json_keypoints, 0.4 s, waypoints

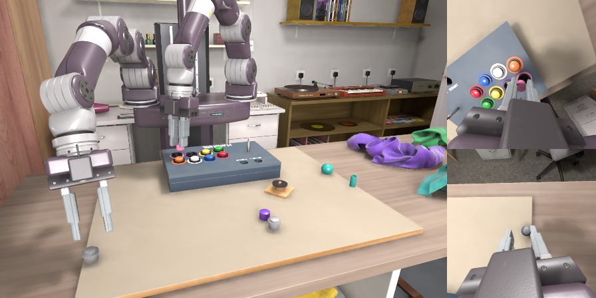R 695 -288 71, 42 9 -91, 19 -98 -1, 37. L 383 -102 101, 10 -9 -99, -68 -74 -1, 20. Base. Camera 1133 -192 353, -90 26 -34, 28 96 0
{"right": {"points": [644.9, -298.1, 179.4, 689.2, -259.8, 70.9, 700.2, -315.4, 70.6]}, "left": {"points": [371.1, -91.5, 219.6, 369.7, -116.5, 100.5, 396.9, -87.0, 100.8]}, "base": [0.0, 0.0, 0.000]}

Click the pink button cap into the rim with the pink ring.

{"right": {"points": [652.7, -306.9, 171.6, 700.9, -268.6, 64.8, 711.1, -324.4, 64.5]}, "left": {"points": [370.3, -100.6, 212.5, 375.1, -119.3, 93.6, 389.0, -104.5, 93.6]}, "base": [0.1, 0.0, 0.000]}
